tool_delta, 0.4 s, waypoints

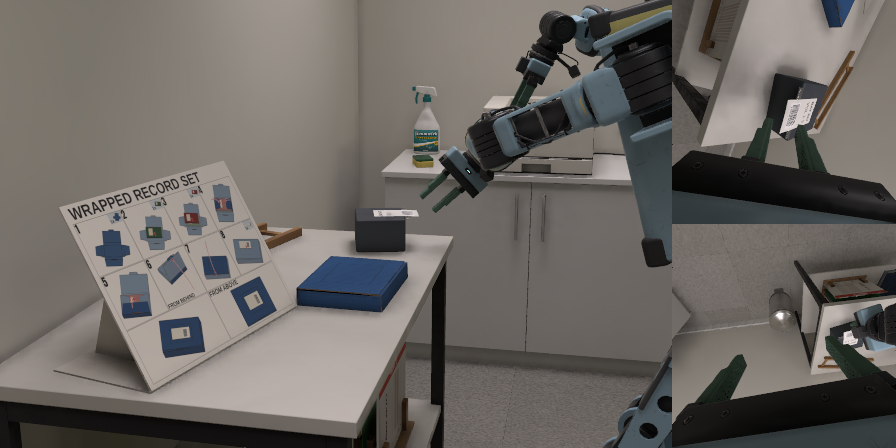R 437 277 2252, -42 91 6, -12 0 -99, 110. L 209 461 2043, -74 67 -1, -67 -74 -1, 32. Base. Camera 564, 0 24 97, 100 1 0

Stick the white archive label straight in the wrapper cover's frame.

R499500500 L500511534499500500500 B500500500
